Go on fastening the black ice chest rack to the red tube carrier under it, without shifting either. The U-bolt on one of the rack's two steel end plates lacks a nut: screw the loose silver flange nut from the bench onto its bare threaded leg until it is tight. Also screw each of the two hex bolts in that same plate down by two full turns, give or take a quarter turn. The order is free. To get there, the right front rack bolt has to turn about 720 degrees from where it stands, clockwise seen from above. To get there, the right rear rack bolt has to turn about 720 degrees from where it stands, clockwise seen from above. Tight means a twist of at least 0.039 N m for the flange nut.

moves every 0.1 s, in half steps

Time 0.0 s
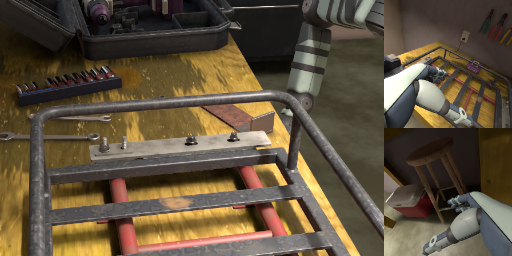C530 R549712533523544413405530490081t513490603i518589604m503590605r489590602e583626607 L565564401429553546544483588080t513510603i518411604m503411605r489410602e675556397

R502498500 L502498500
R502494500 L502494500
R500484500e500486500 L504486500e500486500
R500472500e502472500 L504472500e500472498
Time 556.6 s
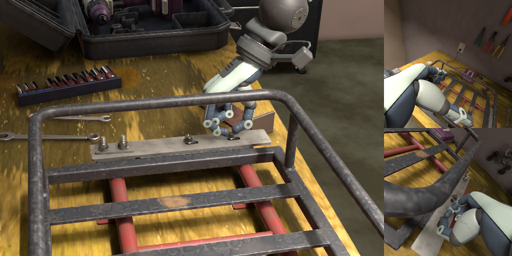C530 R522624460512598483402509481000t515530591i516547593m505538552r492536547e561519510 L565531400429553546544483588080t513510603i518411604m503411605r489410602e675523397

Rt500498500i500502500
Rt500498500i500502500
Rt500494500i499506500
R502498502t500493500i499508499m500499504r500499504
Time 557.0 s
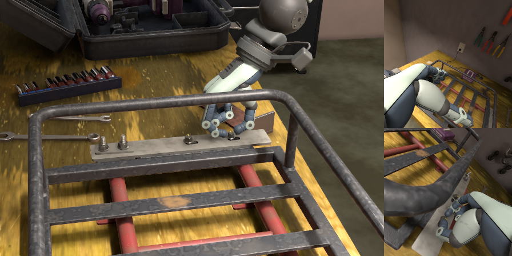C530 R522625460512598483402509481006t515526591i515551592m505538553r492536547e561519510 L565532400429553546544483588080t513510603i518411604m503411605r489410602e675523397

R502494502t500496500i499506499m500498506
R500490502m500499507r500499504
R500486504m500500505r500499504
R500484504m500501504r500499504
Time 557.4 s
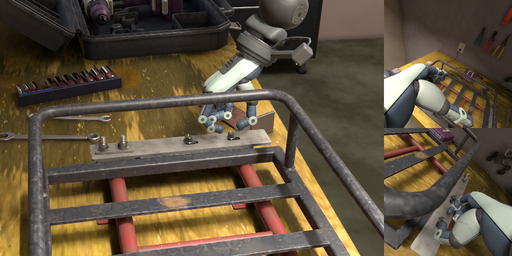C530 R522623461512598483402509481010t515524591i515555592m505536560r492535552e562518511 L565532400429553546544483588080t513510603i518411604m503411605r489410602e675523397

R502482504i500499500
R502484504
R502490504
R500496502
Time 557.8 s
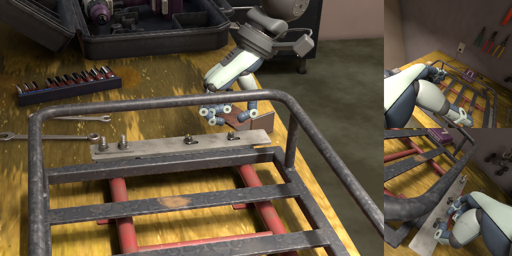C530 R522620461512598483402509481010t515523591i515555592m505537562r492534555e563516512 L565532400429553546544483588080t513510603i518411604m503411605r489410602e675523397

hold
hold
hold
hold
R504498504500500502500t499497500i499504500
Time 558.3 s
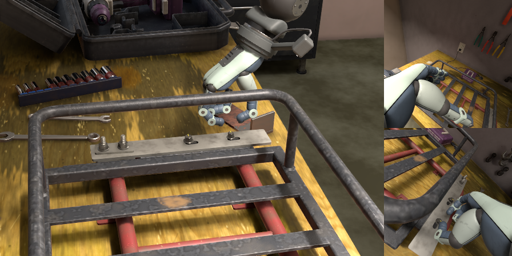C530 R522620461512598483402509481010t515523591i515555592m505537562r492534555e563516512 L565532400429553546544483588080t513510603i518411604m503411605r489410602e675523397

R506496504498500504500t499493500i499507500
R508496503497500508500t499490500i499510500
R510496505497502510500t499489501i499511500
R512496505497502508500t499489503i499511503
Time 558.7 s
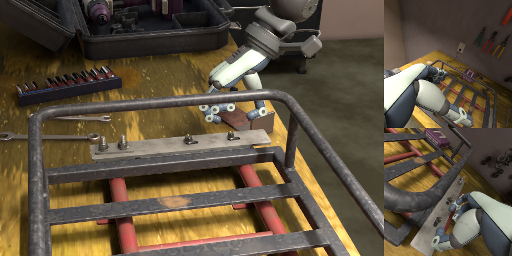C530 R523619461507598482402504481024t514514591i513565592m505537562r492534555e565515511 L565532400429553546544483588080t513510603i518411604m503411605r489410602e675523397

R512496503497500508500t499489507i499511507
R512498503495500508500t499489510i499511510
R512498505495500508500t500490510i500508510
R514500505497500510500t501493507
